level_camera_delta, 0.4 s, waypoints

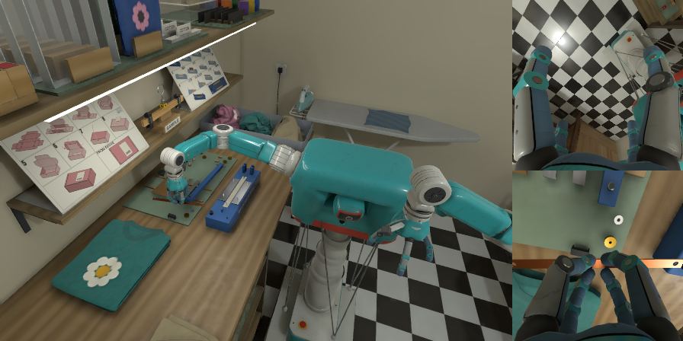R -295 851 956, 0 100 0, 61 0 -79, 14, tips 0 -13 124, 15 0 124, 0 14 124, -14 0 124. L 398 609 515, 0 100 -1, -95 0 33, 126, tips 0 73 123, 73 0 123, 0 -73 123, -73 0 123. Base. Camera 1773, 2 58 81, 100 -4 0

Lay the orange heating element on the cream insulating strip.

R565482444500451499486t500513493i480500489m500480489r520500489 L500500500501500500500 B500500500
